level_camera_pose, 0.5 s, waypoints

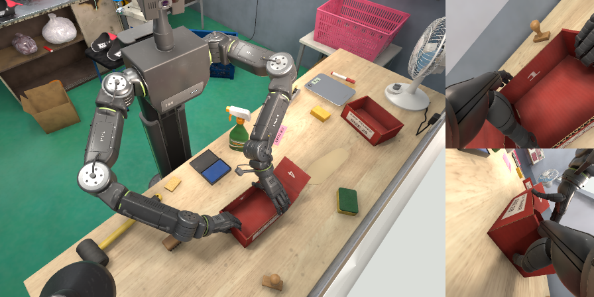R 31 895 343, 40 90 -15, 76 -23 61, 2, tips 11 35 102, 17 49 104, 4 51 104, -11 54 101, -24 56 92. L 157 849 437, -3 100 4, -61 -5 79, 81, tips 13 29 91, 18 -108 91, 3 -111 91, -10 -111 88, -26 -106 69. Base. Camera 919, 0 79 61, 100 0 0
R508724336540590485576477561002t500500500i500500500m500500500r500500500l500500500 L539712359497600504439495579081t500500500i500500500m500500500r500500500l500500500 B500500500

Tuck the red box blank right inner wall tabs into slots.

R508729336540590484575477562000t503510496i500495498m499497498l501498500 L539713359497600504439495579081t499502499i500499499
